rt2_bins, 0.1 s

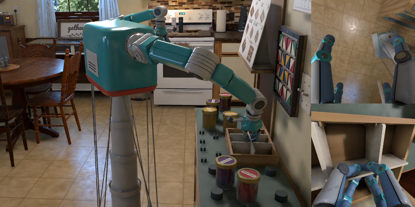R 383 -525 64, 20 31 -93, 94 20 27, 5, tips 0 -8 122, 8 0 122, 0 10 122, -10 0 122. L 389 341 319, 0 0 -100, 53 -85 0, 126, tips 0 73 123, 73 0 123, 0 -73 123, -73 0 123. Base. Camera -527 -1585 687, 39 86 -32, 91 -42 -2

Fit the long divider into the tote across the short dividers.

0 128 128 128 128 128 128 255 128 121 133 137 128 135 128 137 136 119 128 135 128 128 128 128 128 128 0 128 128 128 128 128 128 128 128 128 128 128 128 128 128 128
